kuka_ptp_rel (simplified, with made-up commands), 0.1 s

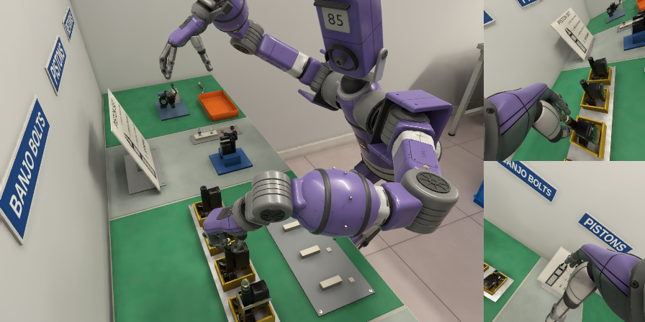R joints 155 27 -71 73 -101 103 -136, 587 -121 1182, 0 0 -100, 100 0 0, 96, tips 15 -12 123, 21 106 124, 4 106 125, -13 107 122. L joints 133 56 -85 75 108 -68 -27, 626 287 930, 0 0 -100, -71 71 0, 18, tips 14 -32 124, 25 -66 126, 6 -63 124, -10 -42 58. Torso joints 276. Base. Camera 733 726 1491, -26 -76 -59, -94 35 -4

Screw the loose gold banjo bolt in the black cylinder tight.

R: PTP_REL {A1 0.03, A2 -0.08, A3 0.01, A4 -0.18, A5 -0.03, A6 0.00, A7 -0.11}
L: PTP_REL {A1 2.30, A2 0.65, A3 -2.89, A4 4.61, A5 -8.02, A6 0.73, A7 16.27}
L: GRIP(22.4)
L: SET_middle({middle_x -0.1, middle_y 2.7, middle_z 0.7})
L: SET_ring({ring_x 0.0, ring_y -0.2, ring_z 1.5})
